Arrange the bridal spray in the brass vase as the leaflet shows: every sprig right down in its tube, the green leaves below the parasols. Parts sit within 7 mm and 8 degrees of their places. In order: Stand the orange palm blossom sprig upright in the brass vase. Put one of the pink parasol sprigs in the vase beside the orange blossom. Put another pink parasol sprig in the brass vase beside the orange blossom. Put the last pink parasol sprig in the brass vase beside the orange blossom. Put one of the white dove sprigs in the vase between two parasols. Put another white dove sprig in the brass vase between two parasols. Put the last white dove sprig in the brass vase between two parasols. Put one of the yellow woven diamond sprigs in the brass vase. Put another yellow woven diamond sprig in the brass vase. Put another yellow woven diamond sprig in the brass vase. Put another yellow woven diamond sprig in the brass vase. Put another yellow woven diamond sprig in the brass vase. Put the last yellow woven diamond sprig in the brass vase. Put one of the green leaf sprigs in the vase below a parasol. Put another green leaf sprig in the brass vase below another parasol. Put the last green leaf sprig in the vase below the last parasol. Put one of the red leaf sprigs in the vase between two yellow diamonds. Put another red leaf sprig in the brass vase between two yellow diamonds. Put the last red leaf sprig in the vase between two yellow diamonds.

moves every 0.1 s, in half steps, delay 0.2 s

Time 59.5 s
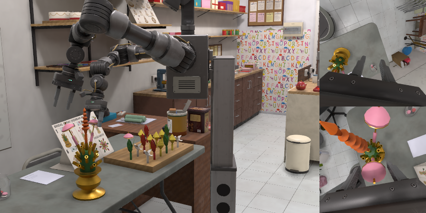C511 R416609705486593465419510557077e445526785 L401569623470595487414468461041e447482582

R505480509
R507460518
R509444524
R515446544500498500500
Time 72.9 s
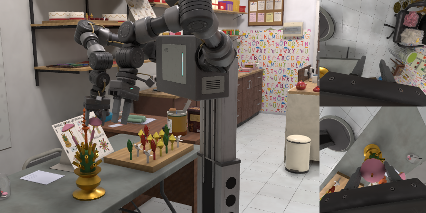C511 R425599671485599507411490457062e413496711 L466569553483595473452468418041e528482546

R498502501
R495506504500502497500
R495510504
R497510505500500500500
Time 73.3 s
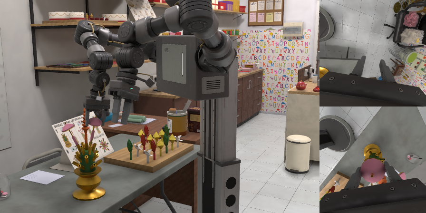C511 R425600671485599508410490457062e413496711 L466569553483595473452468418041e528482546

R498510504
R498510504
R498510501
R497510502
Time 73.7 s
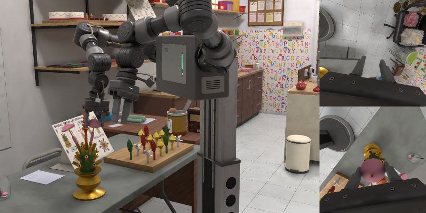C511 R424602672486599508410490457062e412498712 L466569553483595473452468418041e528482546

R498510504
R498510504
R498510504
R498510504
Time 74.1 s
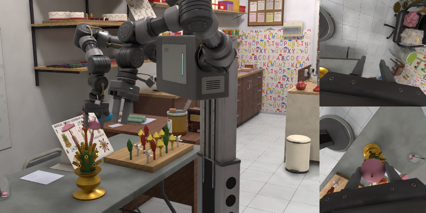C511 R424604673486599508410490457062e412500712 L466569553483595473452468418041e528482546

R498510504
R498510504
R498510504
R498510504
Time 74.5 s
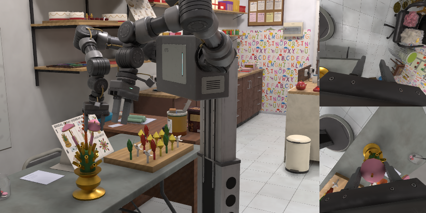C511 R423606674486599508410490457062e411502712 L466569553483595473452468418041e528482546

R498510504
R498510504
R498510504
R497510502
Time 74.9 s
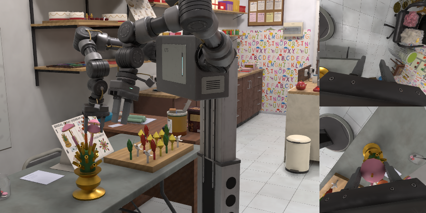C511 R422608674486599508410490457062e411503712 L466569553483595473452468418041e528482546

hold
R498504501
hold
hold
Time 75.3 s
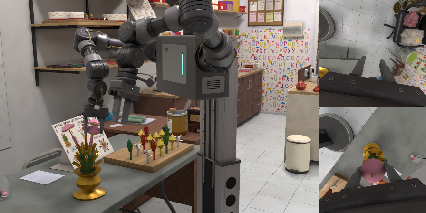C511 R422610675486599508410490457062e410505713 L467569553483595473452468418041e528482546

R498500501
hold
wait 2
R500500500500500500500
hold
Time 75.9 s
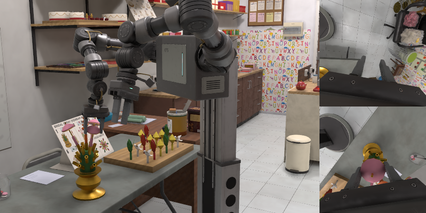C511 R422610675486599508410491457062e410505713 L466569553483595473452468418041e528482546

hold
hold
R500500500500500500514
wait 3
R503496500
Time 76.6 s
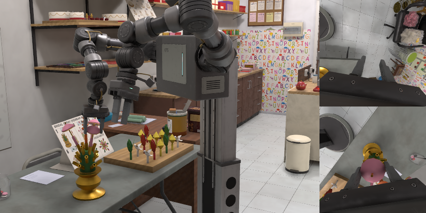C511 R422610675486599508410491457070e410505713 L466569553483595473452468418041e528482546

R505486496
R507472492
R512454486
R515440483
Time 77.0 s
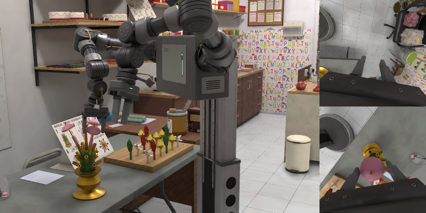C511 R422608674486599508410491457076e411504713 L466569553483595473452468418041e528482546

R514422489499498498500
R505414503499496496500
R488414530499494493500e506432562
R470426555500492490503
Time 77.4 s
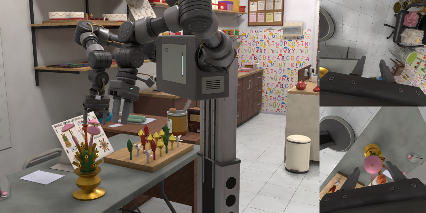C511 R425596672486599507410491457076e413495713 L466569553483595473452468418041e528482546

R457440575499490486500
R451460583498490484500
R444480588497490487500
R446498586498490488500e498510604
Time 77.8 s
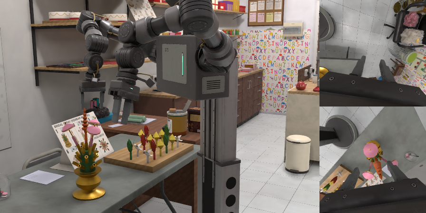C511 R420580681493600506413496451079e413484731 L466569553483595473452468418041e528482546

R448516585498492488500e500520590
R447532581498492488500e499528580
R449550577498492491500e497540567
R455562569499494496500
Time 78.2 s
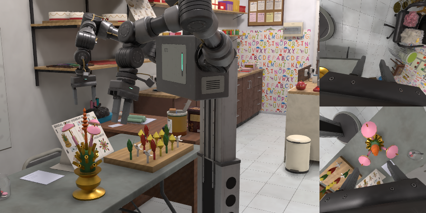C511 R409579699502600503416504445079e412486753 L466569553483595473452468418041e528482546

R460576562499494498500
R464584554e490574539
R471590546498498501500
R476594540498498504500e494574528
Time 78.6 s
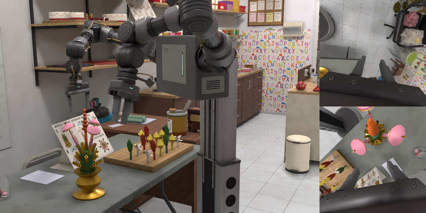C511 R399592715507600502420507441079e411495765 L466569553483595473452468418041e528482546

R482598532498498507500e496574521
R487602526498498507500
R492602519e498576507
R497600512499498506500e500576503 Le500498500
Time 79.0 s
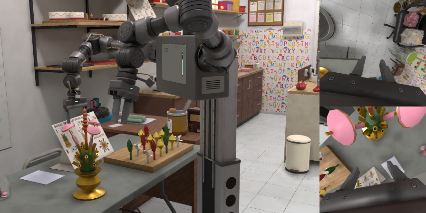C511 R394612723505600501421505439079e410512771 L466569553483595473452468418041e528482546

R503598508499498506500e502566499
R507584502498500507500
R509568498498500504500
R508548497
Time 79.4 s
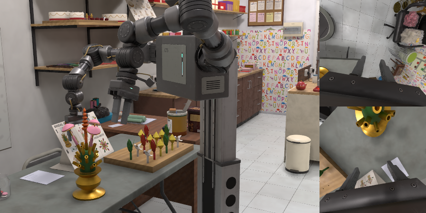C511 R393633727502600501421502438079e410527772 L466569553483595473452468418041e528482546

R505526496
R502508499
hold
hold
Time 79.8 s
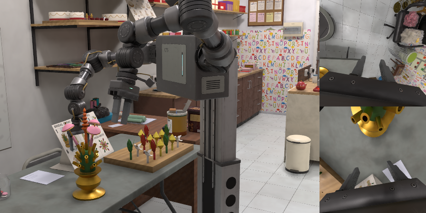C511 R394644727501600500421500438079e410534770 L466569553483595473452468418041e528482546

hold
B500500498
B500500492
B500500483
B500500474
